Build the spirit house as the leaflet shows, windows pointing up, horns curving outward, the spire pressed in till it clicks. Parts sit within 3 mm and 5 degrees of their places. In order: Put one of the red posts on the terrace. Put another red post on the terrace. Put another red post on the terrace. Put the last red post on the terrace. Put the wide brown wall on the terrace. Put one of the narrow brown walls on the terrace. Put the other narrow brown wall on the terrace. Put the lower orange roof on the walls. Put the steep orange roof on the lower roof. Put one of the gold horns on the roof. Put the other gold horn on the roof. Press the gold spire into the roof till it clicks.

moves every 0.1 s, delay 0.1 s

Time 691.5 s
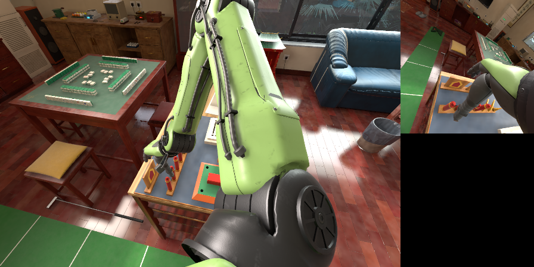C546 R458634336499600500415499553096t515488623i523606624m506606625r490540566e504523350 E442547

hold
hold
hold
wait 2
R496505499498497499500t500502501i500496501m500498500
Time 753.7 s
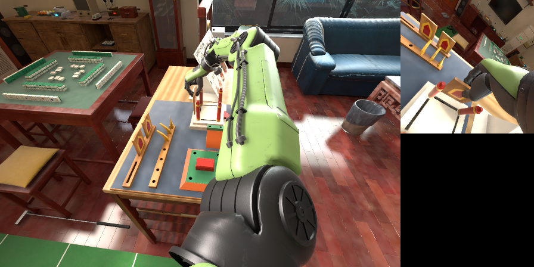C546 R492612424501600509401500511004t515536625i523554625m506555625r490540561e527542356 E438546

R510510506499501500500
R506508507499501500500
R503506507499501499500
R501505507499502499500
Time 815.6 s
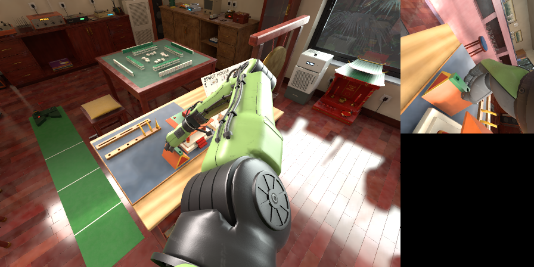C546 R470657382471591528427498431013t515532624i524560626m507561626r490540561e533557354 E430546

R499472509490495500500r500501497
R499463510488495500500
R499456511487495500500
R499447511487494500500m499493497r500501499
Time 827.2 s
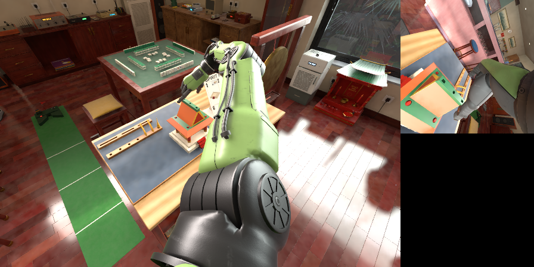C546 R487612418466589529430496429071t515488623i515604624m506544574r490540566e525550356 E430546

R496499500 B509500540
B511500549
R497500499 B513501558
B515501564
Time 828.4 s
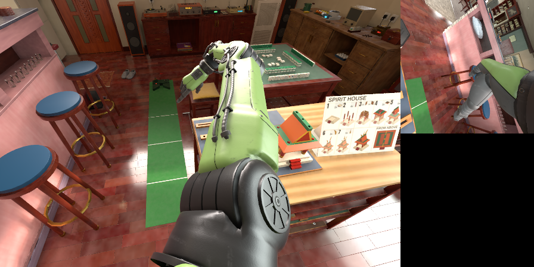C546 R486612418466590528430496429071t515488623i515604624m506544574r490540566e526550356 E430546

B516501570
B515501564
B513501556
R501500500 B511501546
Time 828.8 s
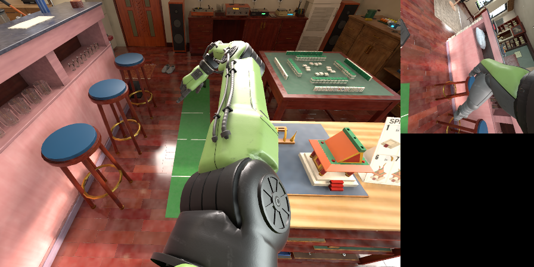C546 R486612418466590528430496429071t515488623i515604624m506544574r490540566e526550356 E430546

B509501537
R503499499 B506501528
B504501518
R503499500
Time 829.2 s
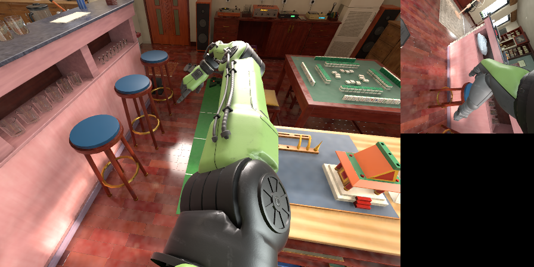C546 R487612418466590528430496429071t515488623i515604624m506544574r490540566e528550356 E430546

B502500498
B505500490
B510500483
B515500476
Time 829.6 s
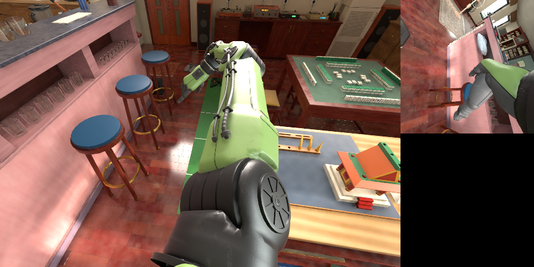C546 R487612418466590529430496429071t515488623i515604624m506544574r490540566e525550356 E430546

R499501501 B519500469
B522500462
R501500500 B526499455
B530499448
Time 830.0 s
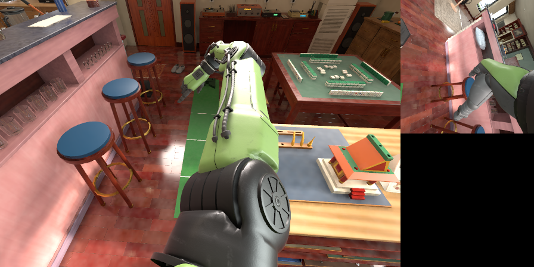C546 R487612418466590529430497429071t515488623i515604624m506544574r490540566e526550356 E430546

B534499443
B537498439
R499500501 B540498433
R501500501 B542497429
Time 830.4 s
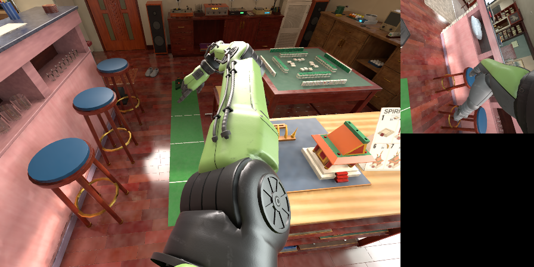C546 R488612418466590529430497429071t515488623i515604624m506544574r490540566e527550356 E430546

B545497425
B547496421
B549496419
B550496418
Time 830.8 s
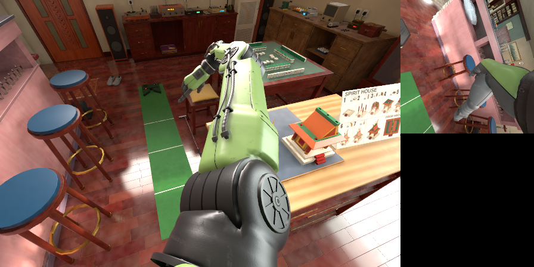C546 R488612418466590529430497429071t515488623i515604624m506544574r490540566e525550356 E430546

B551496418
B552495415
B552495415
B552495417
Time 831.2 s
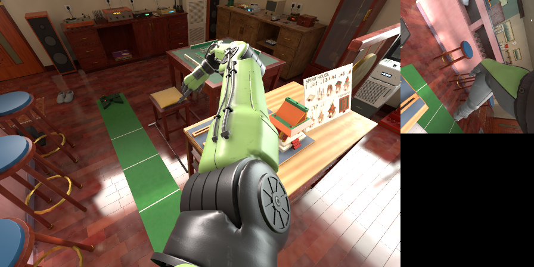C546 R488612418466590529430497429071t515488623i515604624m506544574r490540566e527550356 E430546

B551495419
R500500500 B551495419
B550496422
B548496425
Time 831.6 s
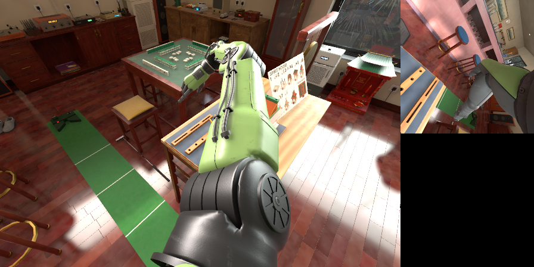C546 R488612418466590529430496429071t515488623i515604624m506544574r490540566e527550356 E430546

B546496426
B544496430
B541496435
R500500500 B538497439
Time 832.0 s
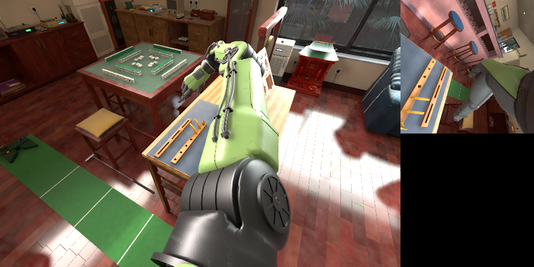C546 R488612418466590529430496429071t515488623i515604624m506544574r490540566e527550356 E430546

B535497445
B533497450
R499500500 B529498455
B525498463
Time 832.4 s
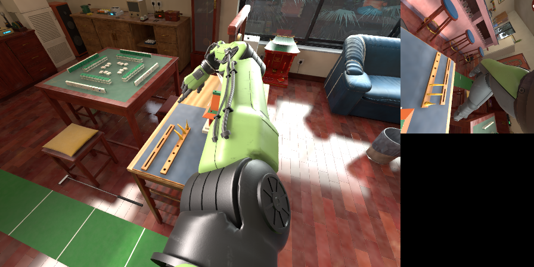C546 R488612418466590529430496429071t515488623i515604624m506544574r490540566e527550356 E430546

B520498470
R500499499 B517499476
B513499482
B508499487
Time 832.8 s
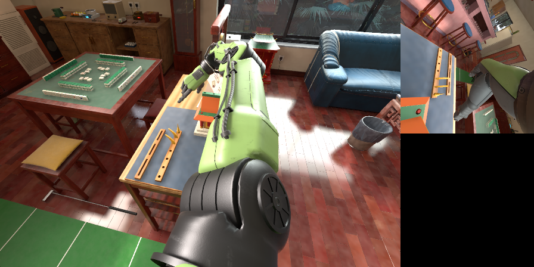C546 R487612418466590529430496429071t515488623i515604624m506544574r490540566e526550356 E430546

R499500500 B504499493
hold
R500499499
hold
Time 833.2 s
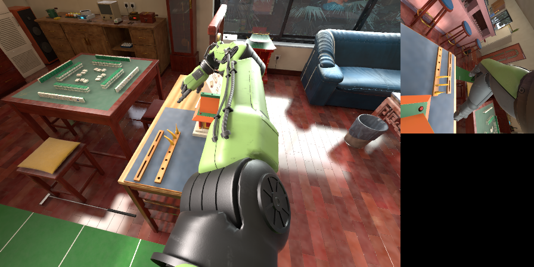C546 R487612418466590529430496429071t515488623i515604624m506544574r490540566e526550356 E430546

hold
R500500500
hold
hold
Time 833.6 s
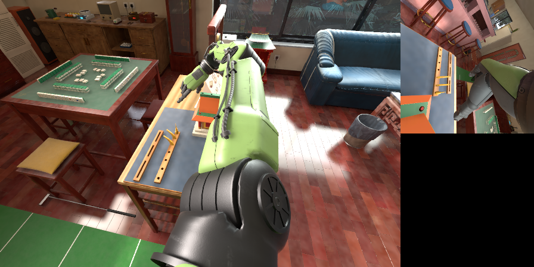C546 R487612418466590529430496429071t515488623i515604624m506544574r490540566e526550356 E430546

hold
hold
B500500500
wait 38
B501500499
B509500495
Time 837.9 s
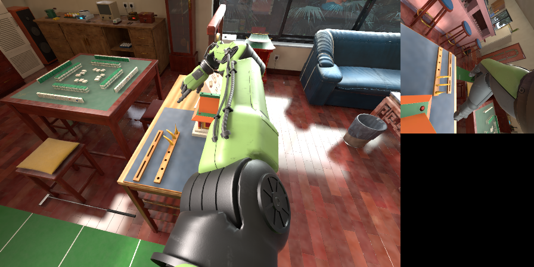C546 R487612418466590529430496429071t515488623i515604624m506544574r490540566e526550356 E430546

B521500490
B527500488
B523500492
hold
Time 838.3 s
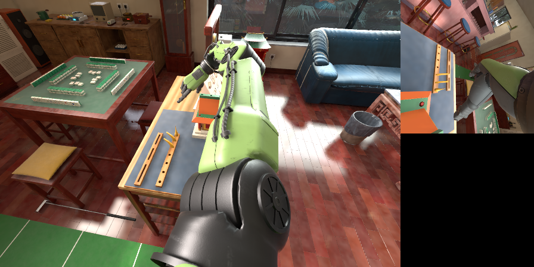C546 R487612418466590529430496429071t515488623i515604624m506544574r490540566e526550355 E430546

hold
hold
hold
hold
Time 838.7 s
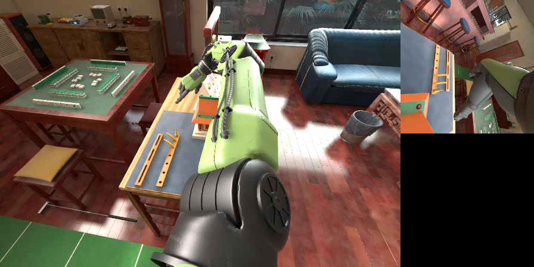C546 R484611418466589529430497429071t515488623i515604624m506544574r490540566e521550359 E430546

hold
hold
hold
hold
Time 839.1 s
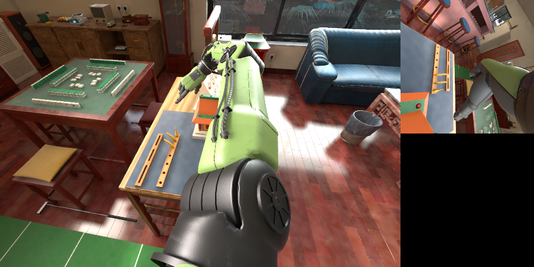C546 R484612418466590529430496429071t515488623i515604624m506544574r490540566e521550358 E430546

hold
hold
hold
hold
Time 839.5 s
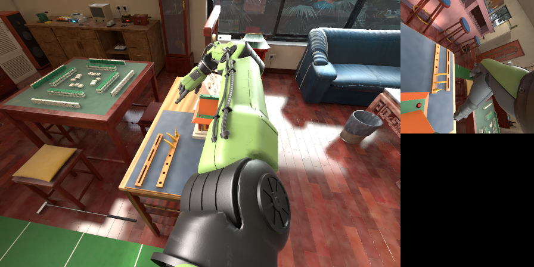C546 R484612418466590529430496429071t515488623i515604624m506544574r490540566e522550357 E430546

hold
hold
hold
hold
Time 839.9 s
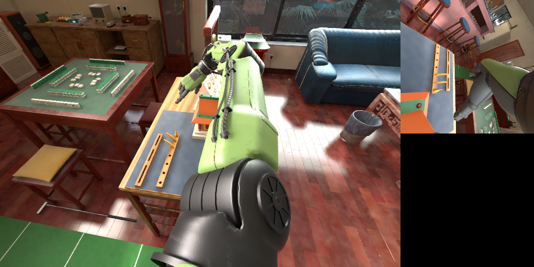C546 R484612418466590529430496429071t515488623i515604624m506544574r490540566e522550357 E430546

hold
hold
hold
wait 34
R493498500499496499500t500511502i500494501
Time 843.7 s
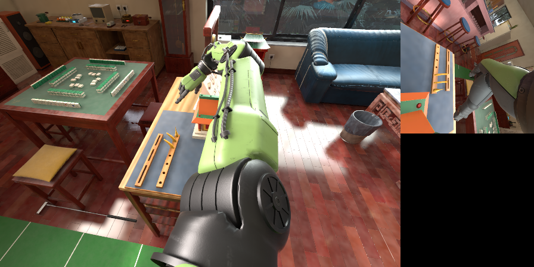C546 R484612418466590529430496429071t515488623i515604624m506544574r490540566e522550358 E430546

R486492495498491499500t500517502i500488501
R479484489498486498500t500516501i500488500
R473478485497482497500t500511500i500493499
R468473480497478495500t500511499i500492499
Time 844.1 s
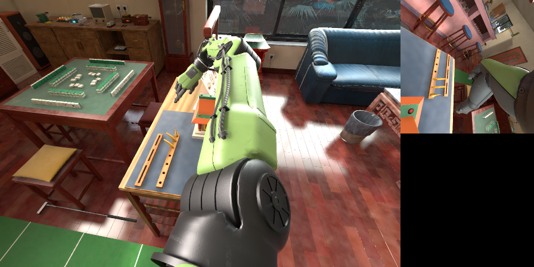C546 R479608413464591523439496421050t515503625i515591626m506544574r490540566e518547358 E430546

R465471477496477494500t500514500i500488500
R466473479496479495500t500513500i500488500
R470477483497482496500t500510500i500488500
R477484489498486496500t500508500i500488500
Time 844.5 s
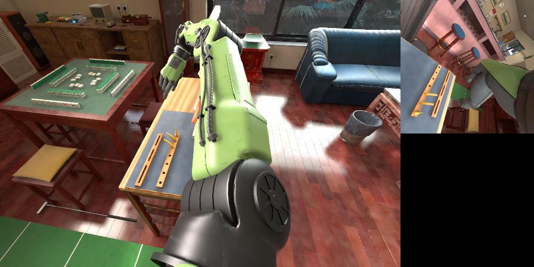C546 R467595401467594508467496406029t515518624i515579625m506544574r490540566e506538357 E430546

R483490495499491497500t500508500i500488500
R489495501499496499500i500492500
Rt501503499i501495499m500500499
Rt500501500i500497500m500500501
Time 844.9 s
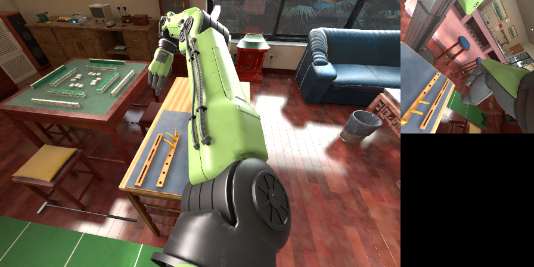C546 R461589395470595502481496402013t515527624i515566626m506543574r490540566e499534356 E430546

Rt500501500i500498500m500500501
Rt500505499i500494499m500500499r500500499
Rt500501500i500499500m500501500r500500501
R496505507t500504499i500495499m500500499r500500499
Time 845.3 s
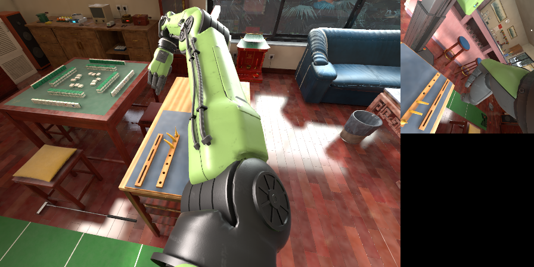C546 R461589395470595501481495402007t515530624i516561625m506543574r490540565e499534356 E430546

R496509508t500500501i500502501m500500501r500500501e502509501
R496514508t500502500i500498500r500501500e502514500
R495517508t500499501i500503501r500500501e501518500
R495521507e502521500
